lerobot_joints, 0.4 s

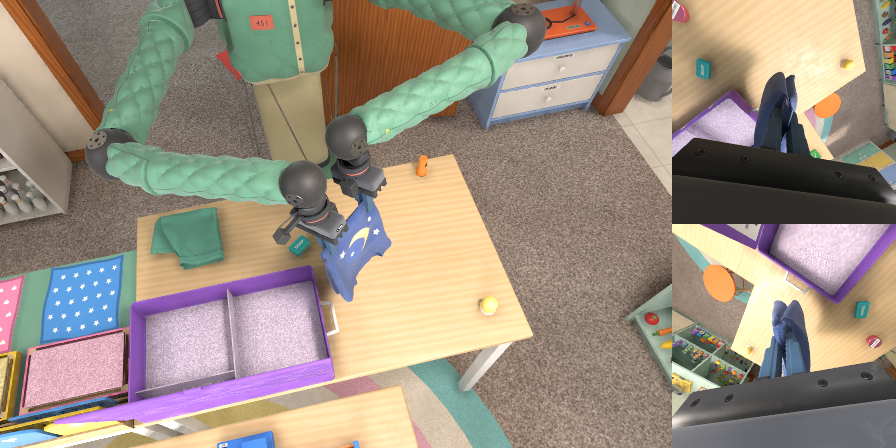R joints 86 24 -75 87 -99 91 107, 888 12 1148, 15 15 -98, -70 -68 -21, 7. L joints 99 36 -93 103 86 -95 21, 797 114 1149, 15 15 -98, 70 68 21, 8. Torso joints 729. Base. Camera 1376 -22 2048, -52 6 -85, 19 98 -5
{"right_j1.pos": 85.7, "right_j2.pos": 24.1, "right_j3.pos": -74.6, "right_j4.pos": 86.8, "right_j5.pos": -99.0, "right_j6.pos": 91.4, "right_j7.pos": 107.2, "right_grip.pos": 7, "left_j1.pos": 99.0, "left_j2.pos": 35.9, "left_j3.pos": -92.5, "left_j4.pos": 103.4, "left_j5.pos": 85.9, "left_j6.pos": -95.2, "left_j7.pos": 21.1, "left_grip.pos": 7, "t1.pos": 728.7, "forward.pos": 0.0, "left.pos": 0.0, "turn_left.pos": 0.0}

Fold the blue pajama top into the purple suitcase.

{"right_j1.pos": 85.2, "right_j2.pos": 29.8, "right_j3.pos": -73.9, "right_j4.pos": 86.8, "right_j5.pos": -101.4, "right_j6.pos": 90.4, "right_j7.pos": 114.1, "right_grip.pos": 5, "left_j1.pos": 98.5, "left_j2.pos": 28.2, "left_j3.pos": -92.8, "left_j4.pos": 94.6, "left_j5.pos": 82.8, "left_j6.pos": -92.0, "left_j7.pos": 7.1, "left_grip.pos": 4, "t1.pos": 728.8, "forward.pos": 0.0, "left.pos": 0.0, "turn_left.pos": 0.0}
